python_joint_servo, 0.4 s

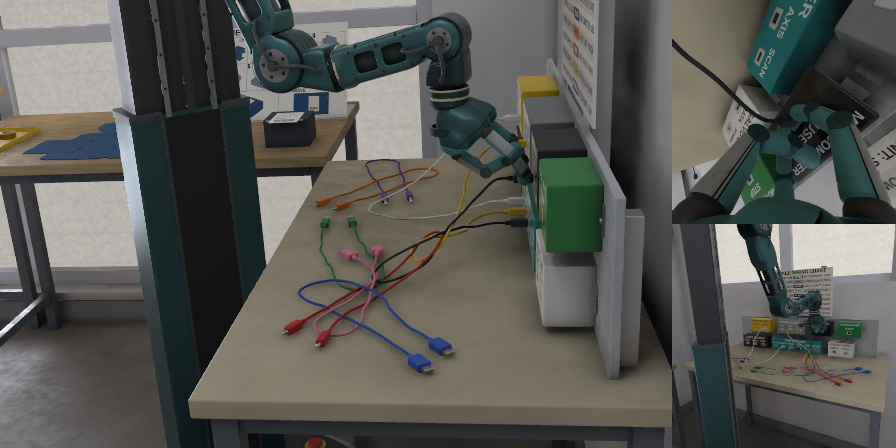R joints -37 16 89 0 -102 -15, 458 313 165, 42 52 -74, 46 58 67, 24, tips 0 29 107, 15 9 151, -13 7 150. Torso joints 834. Base. Camera 1424 -544 554, -83 46 -33, 51 86 -7
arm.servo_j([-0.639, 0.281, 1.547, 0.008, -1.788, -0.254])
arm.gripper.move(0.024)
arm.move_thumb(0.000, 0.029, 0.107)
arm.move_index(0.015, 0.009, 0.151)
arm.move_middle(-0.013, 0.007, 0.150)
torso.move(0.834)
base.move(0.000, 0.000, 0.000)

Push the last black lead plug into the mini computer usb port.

arm.servo_j([-0.639, 0.280, 1.550, 0.008, -1.789, -0.255])
arm.gripper.move(0.042)
arm.move_thumb(0.000, 0.029, 0.106)
arm.move_index(0.025, 0.015, 0.151)
arm.move_middle(-0.026, 0.014, 0.150)
